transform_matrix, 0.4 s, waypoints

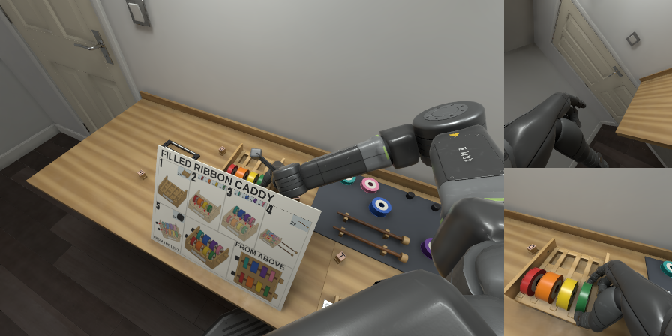R 469 -214 66, 29 39 -88, 67 -74 -11, 34, tips 15 13 124, 15 80 125, 7 45 63, -10 43 56, -22 41 51. L 439 500 335, 57 0 -82, -82 0 -57, 72, tips 15 12 123, 15 -105 124, 6 -44 74, -10 -40 66, -22 -39 60. Base. Head -20 50. Camera 63 -25 670, 60 -22 -77, -34 -94 0
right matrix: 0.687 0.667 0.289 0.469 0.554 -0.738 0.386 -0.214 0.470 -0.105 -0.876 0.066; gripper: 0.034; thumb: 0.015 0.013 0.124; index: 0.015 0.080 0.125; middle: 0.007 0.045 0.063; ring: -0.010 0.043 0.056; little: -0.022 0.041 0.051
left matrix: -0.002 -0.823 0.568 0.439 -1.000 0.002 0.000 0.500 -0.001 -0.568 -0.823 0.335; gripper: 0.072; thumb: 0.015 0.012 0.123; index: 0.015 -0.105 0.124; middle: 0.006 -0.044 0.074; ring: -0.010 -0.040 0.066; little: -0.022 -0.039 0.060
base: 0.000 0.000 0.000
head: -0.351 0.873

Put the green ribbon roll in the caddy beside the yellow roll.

right matrix: 0.687 0.666 0.289 0.469 0.554 -0.738 0.385 -0.214 0.470 -0.105 -0.876 0.067; gripper: 0.039; thumb: 0.015 0.011 0.124; index: 0.015 0.082 0.125; little: -0.021 0.041 0.052
left matrix: -0.002 -0.822 0.569 0.439 -1.000 0.003 0.001 0.500 -0.002 -0.569 -0.822 0.335; index: 0.015 -0.106 0.124; little: -0.021 -0.039 0.060
